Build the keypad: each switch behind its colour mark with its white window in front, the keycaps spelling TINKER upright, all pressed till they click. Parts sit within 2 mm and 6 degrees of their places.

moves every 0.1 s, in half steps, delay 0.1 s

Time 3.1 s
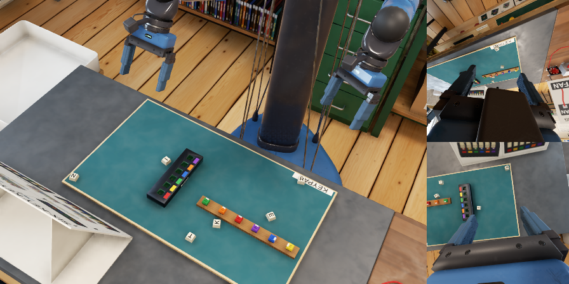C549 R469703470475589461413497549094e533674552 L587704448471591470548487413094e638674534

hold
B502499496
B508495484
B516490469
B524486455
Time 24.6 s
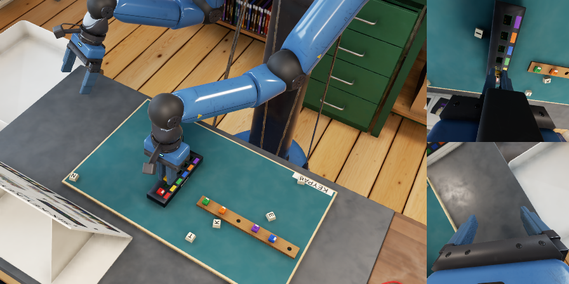C549 R419734499462589473437497578094e508704552 L487741425500600499585500448013e555687468

hold
L500500500
L500510500
L498520499
L498518499
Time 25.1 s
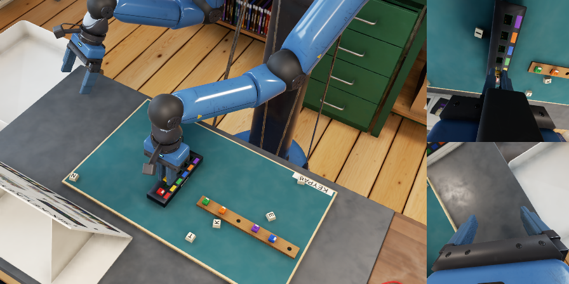C549 R419733499462589473437497578094e508704552 L487742425500600499585500448013e555687468

L500514500
L500512500
L500512500
L500516500
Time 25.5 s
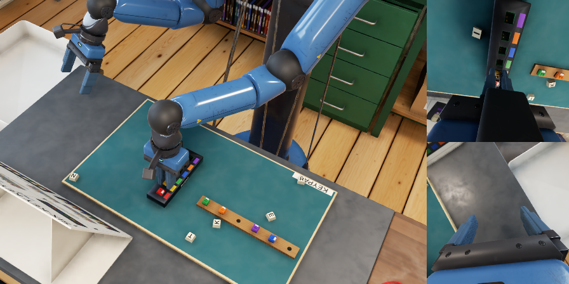C549 R419734499462589473437497578094e508704552 L487746425500600499585500448013e555687468

L502520501
L502522501
hold
L502510501
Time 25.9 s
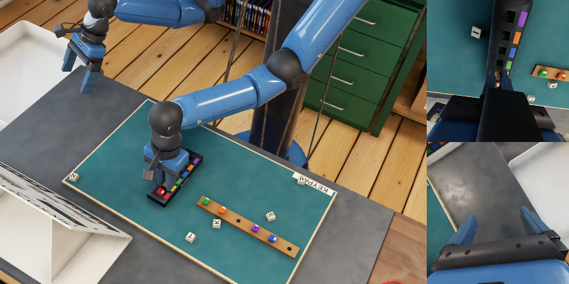C549 R419733500462588473437497578094e508704552 L487747425499600499585500448013e554687468

L502498501
L502494501
hold
L502492501
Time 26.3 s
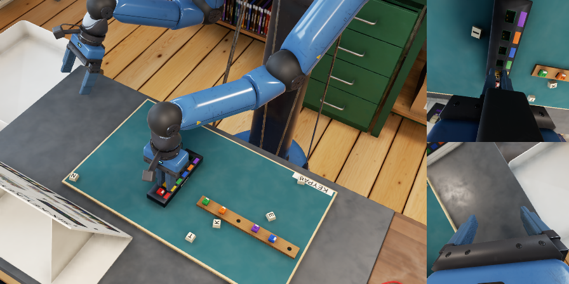C549 R419734499462589473437497578094e508704552 L487747425500600500585500448013e555687468

hold
hold
hold
L499500502
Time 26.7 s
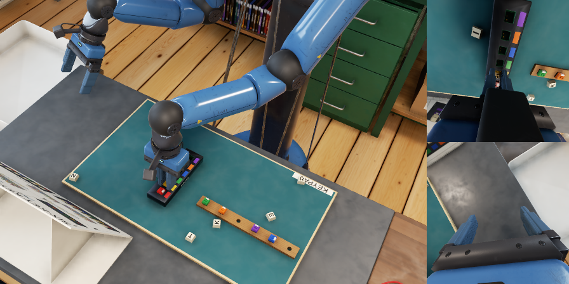C549 R419733499462589473437497578094e508704552 L487746425500600499585500448013e555687468

L499504502500502500516
hold
L502500501500500500500
hold
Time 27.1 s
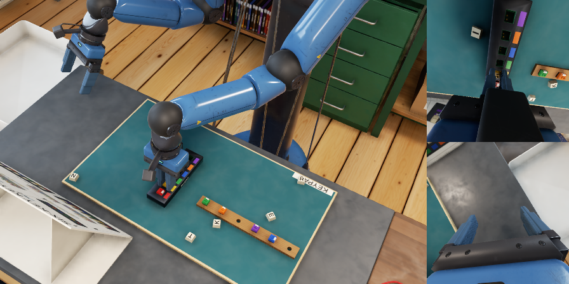C549 R419733499462589473437497578094e508704552 L487747425500600499585500447016e555687468

hold
hold
hold
hold
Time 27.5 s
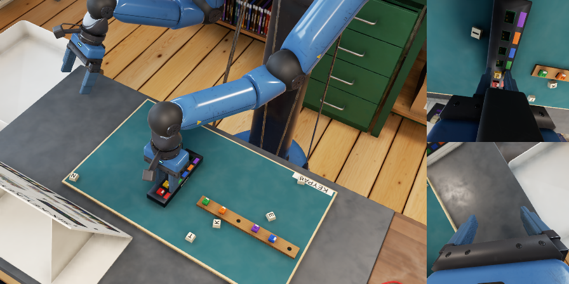C549 R419734499462589473437497578094e508704552 L487747425500600499585500447029e555687468

L500486500
L500470500499498502500
L503454499496494507500
L510446499493486512500
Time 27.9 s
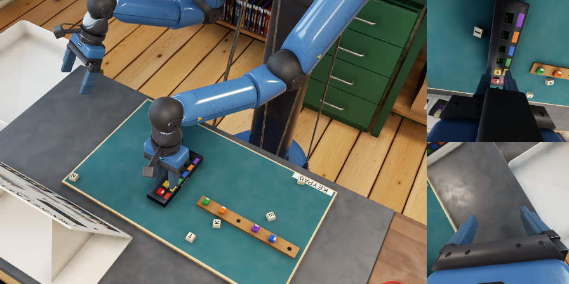C549 R419734499462589473437497578094e508704552 L487742425499600499586500449029e555688468

L520452494491466518500
L531466488492446525500
L540482484496430526500
L546494481500418523500
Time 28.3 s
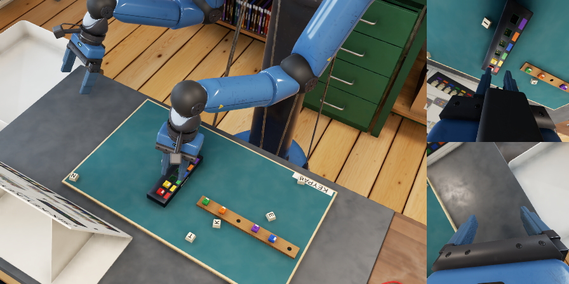C549 R419734499462589473437497578094e508704552 L492733423485598490596513477029e564693472

L547500480507414516500
L549502481516414508500
L548502482522412499500
L545504483525414489500
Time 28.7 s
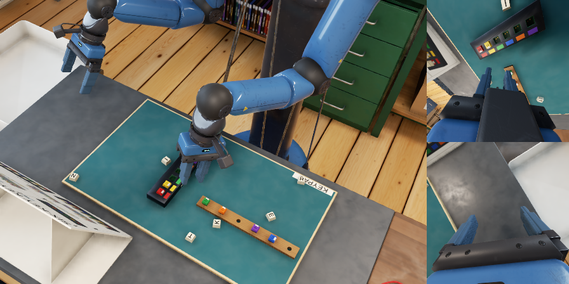C549 R419733499462588473437497578094e508704552 L503733419484598487589521541029e572697475

L538512483523426486500
L532524486520440486500
L521532492513462489500
L511534497507482492500
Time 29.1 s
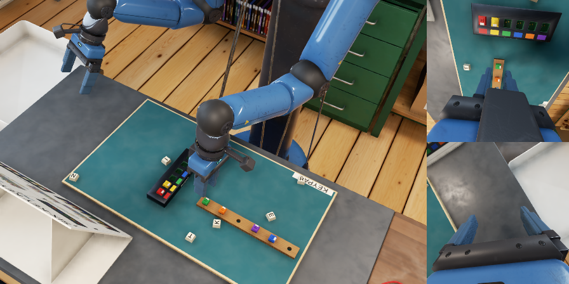C549 R419734499462589473437497578094e508704552 L510737416497600498557503582029e570695470

L504530500502492497500
L502520501
L502510501
hold
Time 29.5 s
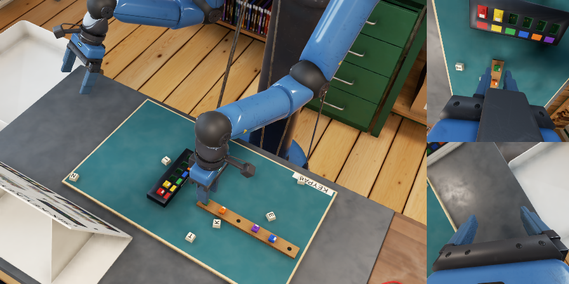C549 R419734499462589473437497578094e508704552 L511743415500600500552500585029e570695469

hold
hold
L498516499
L497530498
L498530499
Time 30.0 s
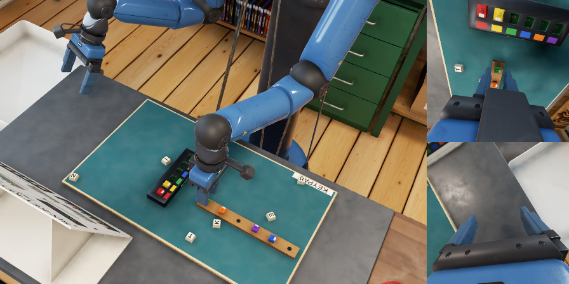C549 R419734499462589473437497578094e508704552 L511745415500600500552500585029e570695469

L500520500
hold
L502502501
L500500500500498500470
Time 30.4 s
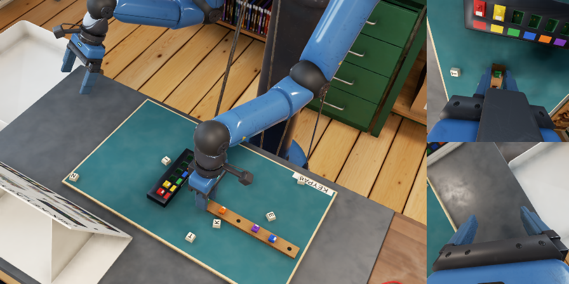C549 R419734499462589473437497578094e508704552 L511749415500600499552501585029e570695469

hold
hold
hold
hold
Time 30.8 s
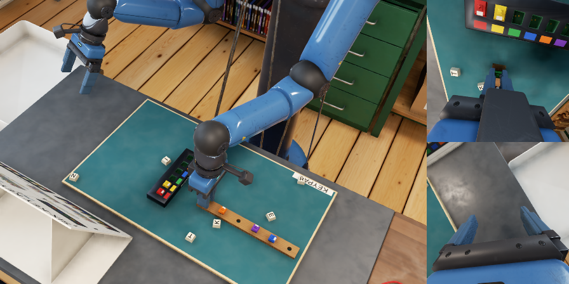C549 R419734499462589473437497578094e508704552 L511749415500600500552501586014e570695469

hold
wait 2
L502484501
L500466500500502500500
L496448502495508504500
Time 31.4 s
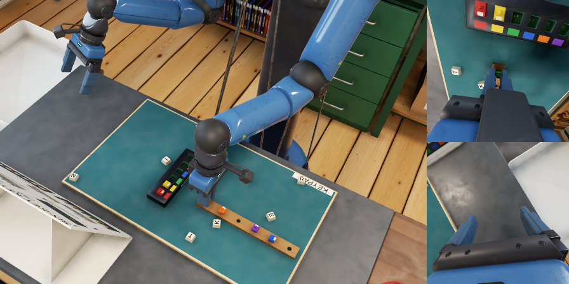C549 R419734499462589473437497578094e508704552 L511747415500600499552501586013e570695469

L491436506489516510500
L485444514485538514500
L473458521480560514500
L465478528478578510500
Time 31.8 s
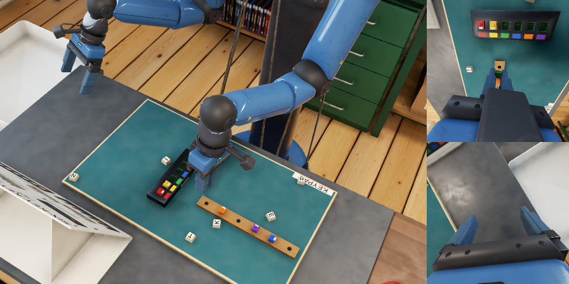C549 R419734499462589473437497578094e508704552 L508735417491599491569513572013e572696472

L458494531476590504500
L454500533484594495500
L456502534494594482500
L457502532501592475500
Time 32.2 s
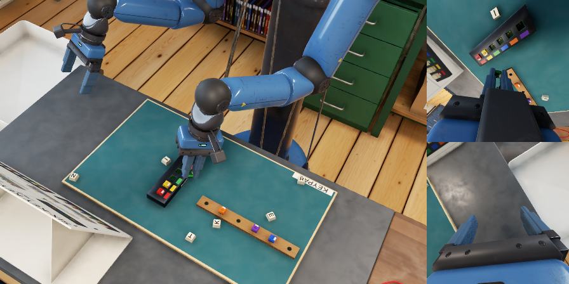C549 R419733499462588473437497578094e508704552 L499733424483598488598518510013e573698476

L459502529505586473500
L468508523509568477500
L478518517509546485500
L490526508505526491500
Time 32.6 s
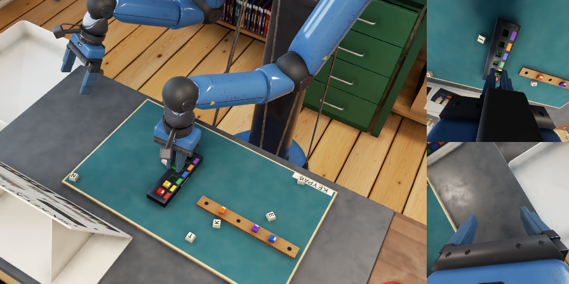C549 R419734499462589473437497578094e508704552 L491735430497600498589502455013e561692472

L498528503
L502524501500502500500
L500518500
hold
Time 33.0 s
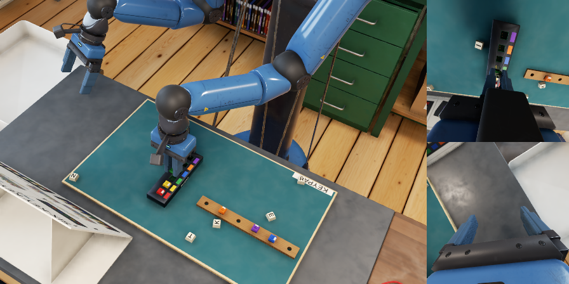C549 R419733499462589473437497578094e508704552 L491740431500600500585500448013e559691472

hold
L500500500
hold
hold
L500510500
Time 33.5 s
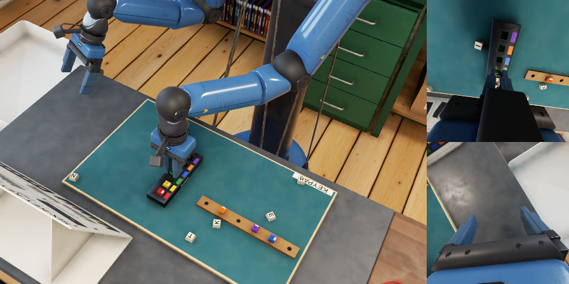C549 R419734499462589473437497578094e508704552 L490741431500600500585500448013e559691472

L498520499
L498518499
L500514500
L500512500
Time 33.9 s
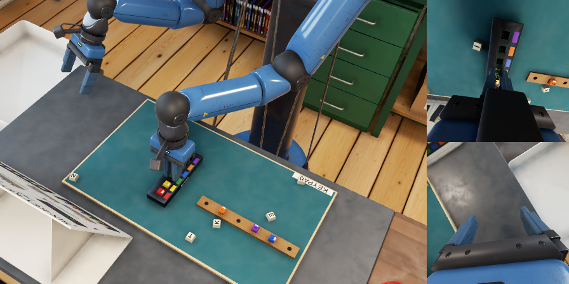C549 R419734499462589473437497578094e508704552 L490745431500600500585500448013e559691472

L502512501
L500514500
L500518500
L500522500
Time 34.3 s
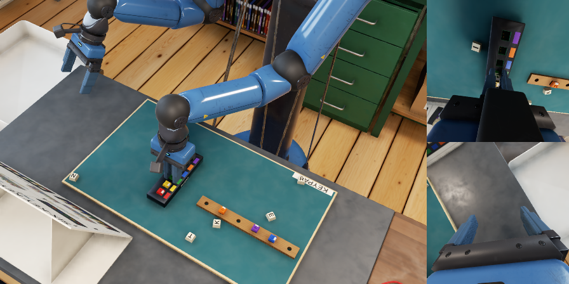C549 R419733499462588473437497578094e508704552 L490747431500600499585500448013e559691472

hold
L502510501
L502498501
L502494501
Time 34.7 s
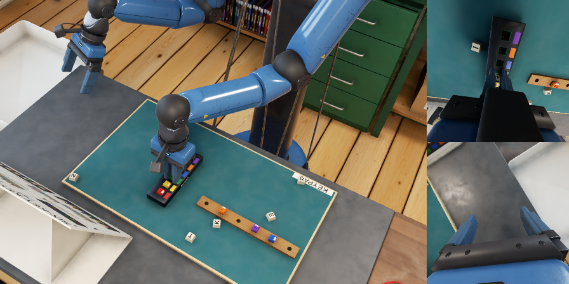C549 R419734499462588473437497578094e508704552 L490747431500600499585500448013e559691472

L500492500
L500492500
hold
hold
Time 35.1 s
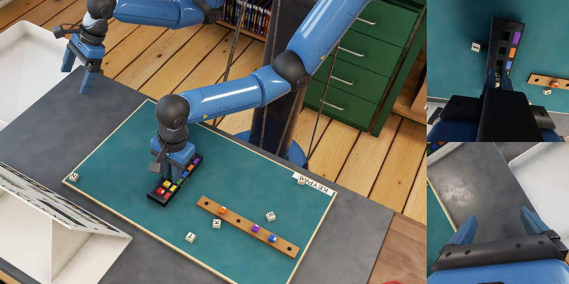C549 R419733499462589473437497578094e508704552 L490747431500600500585500448013e559691472

hold
L500498500
L500502500500500500516
hold
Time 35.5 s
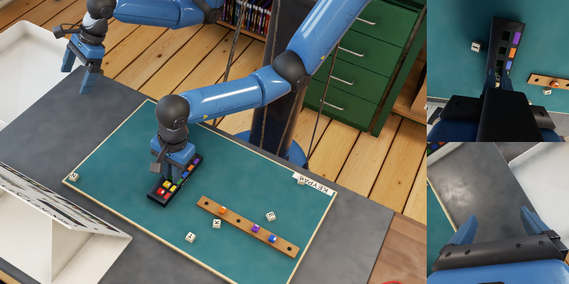C549 R419734499462589473437497578094e508704552 L490747431500600500585500448013e559691472

hold
hold
L502502501
hold
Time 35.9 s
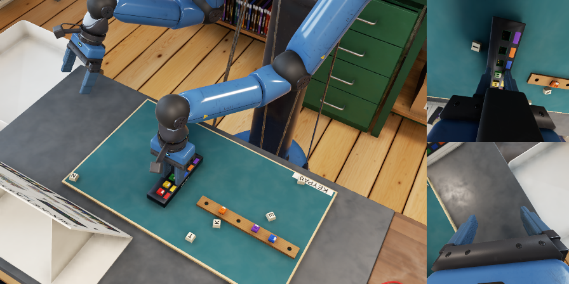C549 R419734499462589473437497578094e508704552 L490747430500600499585500448029e559691472

hold
hold
L500486500
L500470500499500502500
L504454498492494514500
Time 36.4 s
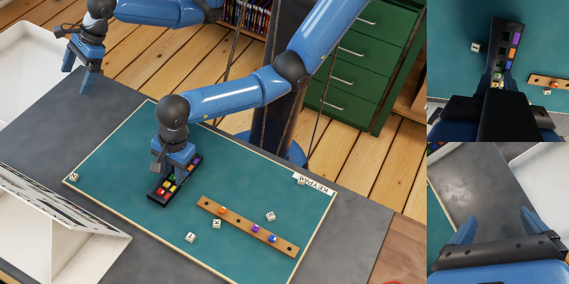C549 R419734499462589473437497578094e508704552 L490746431500600500585500448029e559691472

L509446496485486526500
L521452489480472541500
L533466480478456552500
L546482474485442552500
